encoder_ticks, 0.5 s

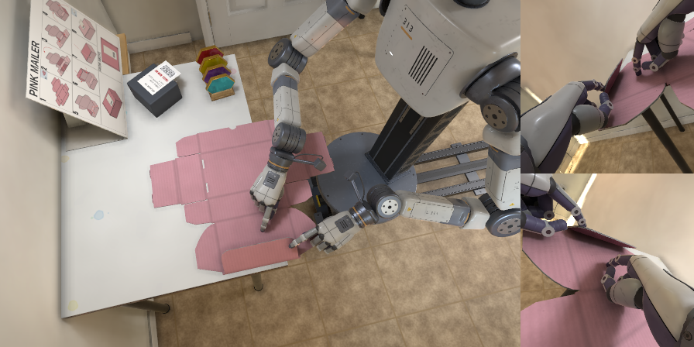R joints 38 15 -59 97 15 -57 32, 563 75 793, 22 16 -96, 79 55 27, 0, tips 32 78 94, 28 109 122, 6 40 64, -10 38 59, -22 37 55. L joints -8 32 -21 124 -19 -46 52, 506 210 796, 54 -4 -84, -84 -4 -54, 0, tips 33 -78 95, 27 -117 118, 5 -40 64, -10 -37 59, -22 -38 54. Torso joints 646. Camera 717 344 1761, -18 -36 -92, -87 49 -2
2486,2216,1373,3146,2222,1404,2411,0,32,78,94,28,109,122,6,40,64,-10,38,59,-22,37,55,1956,2413,1808,3459,1826,1522,2645,0,33,-78,95,27,-117,118,5,-40,64,-10,-37,59,-22,-38,54,646

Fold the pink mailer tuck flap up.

2493,2210,1362,3123,2243,1385,2398,0,33,78,94,28,84,127,6,40,65,-10,38,59,-22,37,55,1797,2415,1946,3453,1674,1781,2737,0,33,-78,95,33,-111,121,5,-40,64,-10,-38,59,-22,-37,54,645
